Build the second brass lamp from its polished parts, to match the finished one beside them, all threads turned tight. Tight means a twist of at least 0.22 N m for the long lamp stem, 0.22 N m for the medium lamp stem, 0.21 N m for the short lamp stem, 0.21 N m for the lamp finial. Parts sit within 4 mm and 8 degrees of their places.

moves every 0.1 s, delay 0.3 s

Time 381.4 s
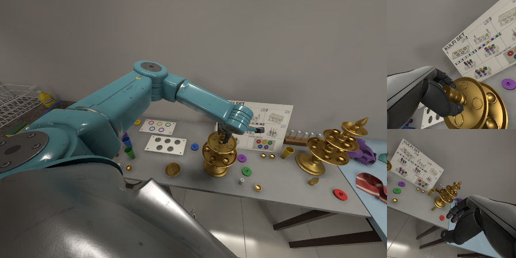C546 R631569249500600501546499589030t515525624i524570625m506570625e616539157 L535609345501600500536499407038t515480625i524427625m506426625e476544341 E539546

hold
hold
Lt500499500
Lt500495500i500504500m500504500
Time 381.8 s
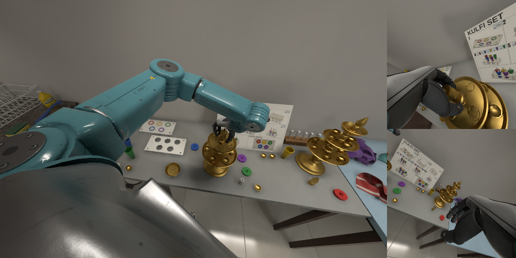C546 R631569249500600501546499589030t515525624i524570625m506570625e616539157 L535609345500600500559500419038t515480625i524427625m506426625e483540340 E539546

Lt500495500
Lt500495500i500504500m500504500
Lt500495500i500504500m500504500
Lt500495500i500504500m500504500
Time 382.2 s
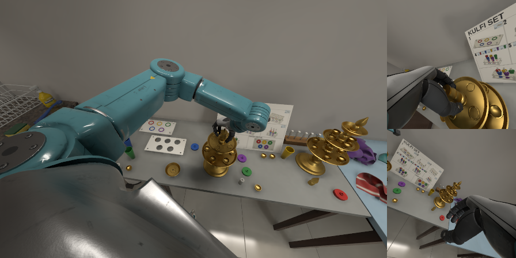C546 R631569249500600501546499589030t515525624i524570625m506570625e616539157 L535609345500600500559500419031t515476625i524430625m506430625e483540340 E539546

Lt500500499i500504500m500504500
Lt500501499i500504500m500504500
Lt500501500i500502500m500504500
Lt500501500i500499500m500505500
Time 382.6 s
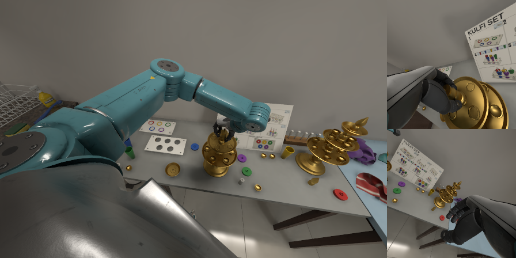C546 R631569249500600501546499589030t515525624i524570625m506570625e616539157 L535609345500600500559500419024t515474624i524434625m506434625e483540340 E539546

Lt500495499i500501499m500501499
Lt501490498i499505499m500503498
Lt501484496i499508498m500506497
hold
L500500500500502500500t501491498i500505499m500505498
L500500500500509500500
L500500500500519500500
L500500500500532499500e478490507
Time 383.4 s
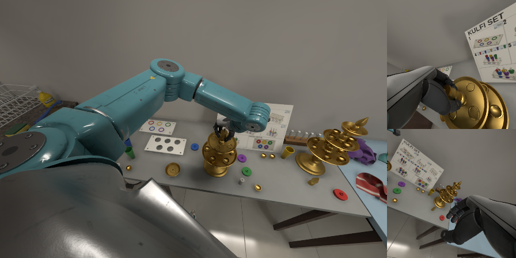C546 R631569249500600501546499589030t515525624i524570625m506570625e616539157 L535609345500600500558500419021t515472624i524436625m506436625e482540340 E539546

L501500500499545499500
L501500500500552500500t500490497i499506498e460486509
L500500500500554500500t501488497i499507498m500506498
L500501499500555500500t501487497
